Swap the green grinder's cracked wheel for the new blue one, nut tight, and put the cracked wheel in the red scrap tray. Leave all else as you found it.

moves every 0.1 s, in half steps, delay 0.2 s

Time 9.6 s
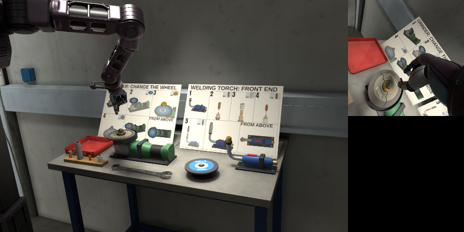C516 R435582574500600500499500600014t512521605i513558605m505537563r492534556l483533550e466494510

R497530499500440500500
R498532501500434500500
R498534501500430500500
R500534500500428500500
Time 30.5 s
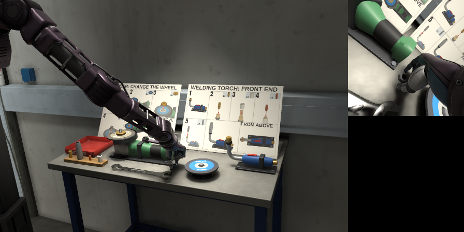C516 R492630534500600500542500591022t513515605i513563605m506537561r491533554l482533547e443541486

Rl500500502
hold
hold
hold
R497496502
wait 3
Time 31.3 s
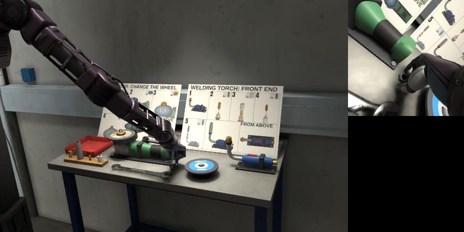C516 R492630534500600501542500591022t513515605i513563605m506537562r492534556l482533550e443541486

R502462499499500498500t500492500i500509500
R500430500
R493430500
R492442502
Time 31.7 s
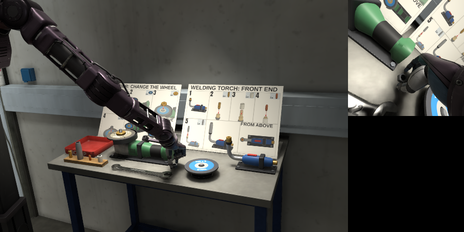C516 R493627534501600500542500591023t513514605i513564606m506537562r492534556l482533550e445539483

R493448504e542434489
R492448507t500499500e543426505
R487450510502498503500e548410537
R475454517e549404562
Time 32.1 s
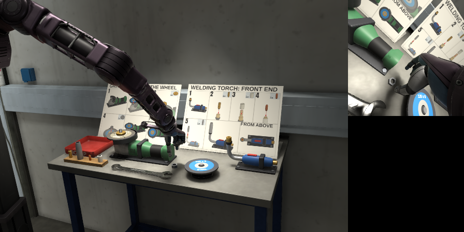C516 R493614534501600500542500591034t513508605i513572605m506537562r492534556l482533550e457522476

R467460520500502500500e534420557
R461464521e519444535
R454470525e509464515
R438470540
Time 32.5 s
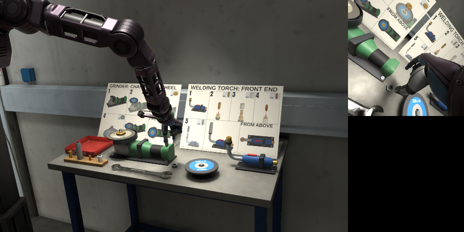C516 R489605537500600501541498591035t513507605i513572605m506537562r492534556l482533550e466503485

R414474559
R396476572
R390480573498498501500
R390486573498488501500
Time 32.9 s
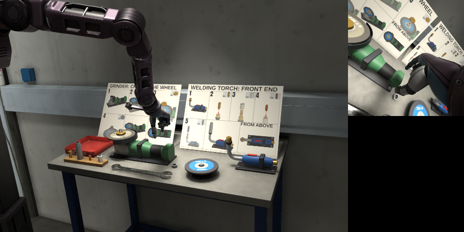C516 R477598545501600501542499591035t513507605i513572605m506537562r492534556l482533550e467498489

R390494573498478501500
R391498575500472500500
R393502574500468500500
R416516558500474500500e477548544
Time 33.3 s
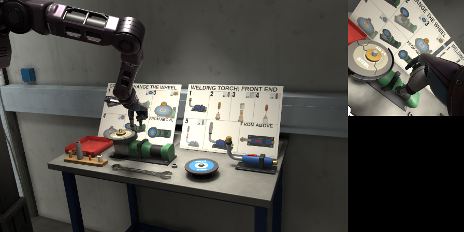C516 R454596560500600500535500594035t513507605i513572605m506537562r492534556l482533550e465505493

R449538535500484500500
R479546515
R492540502t500501500i499499500
R499524498t500504500i499495500
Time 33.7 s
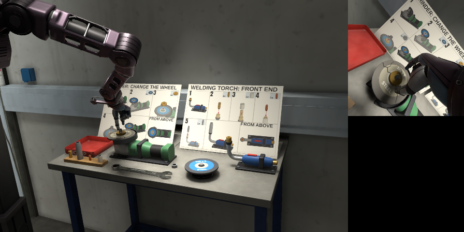C516 R436600572500600500518500598035t513507605i513572605m506537562r492534556l482533550e461516502

R499510498
Rt500504500i500495500
Rt500504500i500495500
Rt500504500i501495500
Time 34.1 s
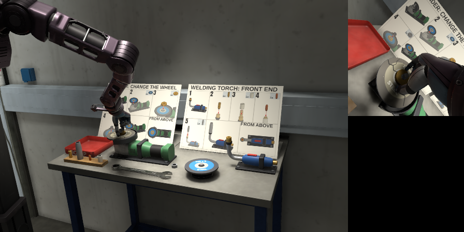C516 R436606573500600500517500598030t513510605i512568605m506537562r492534556l482533550e458521503

Rt500504500i500494500
Rt500504500i500499500
Rt500500499i500499500
Rt500505499i501495499m500500499
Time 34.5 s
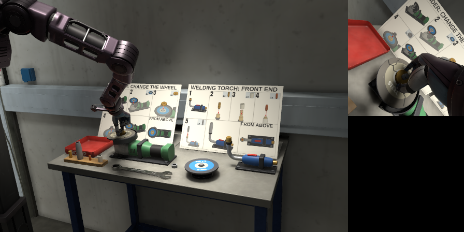C516 R436606573500600500517500598024t513513605i512563606m506537562r492534556l482533550e458521503

Rt500509499i501489498m500500497r500500498l500500498
Rt500512498i501486497l501500498
Rm500500497r500500497
Rt501513498m500500497l501501498
Rr500500498
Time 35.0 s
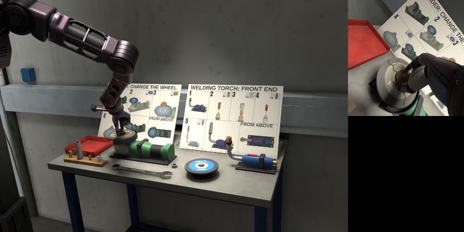C516 R436606573500600500517500598022t513515604i512562605m506537560r492534554l482533548e458521503

Rm500500497r500500498l500500498
Rt501512498r500500498l500500498
hold
R497486499m500500498r500500498l500500498
R497466499
R497452499
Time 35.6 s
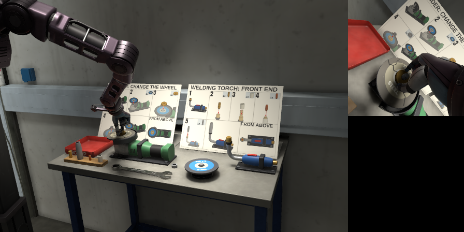C516 R436606573500600500517500598022t513515604i512562605m506537556r492533551l482534545e458521503

R497448499t500512498m500501498r500501498l500501499
R490462480
R479480450
R467494417
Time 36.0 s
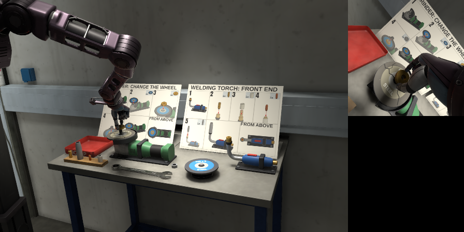C516 R436597573500600500517500598022t513515604i512562605m506537554r492534549l482534544e461516502

R458498392
R457522393
R463554411
R475590443e476554484
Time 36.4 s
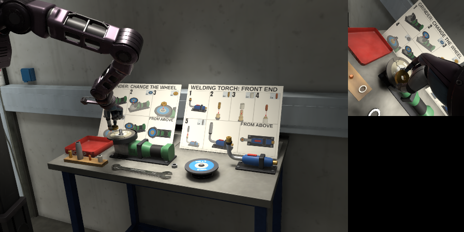C516 R430595557500600500517500598022t513515604i512562605m506538553r492534548l482534543e464511494

R488616472e462574495
R494614494e456576501
R496596498e458566500
R497570499e467550499
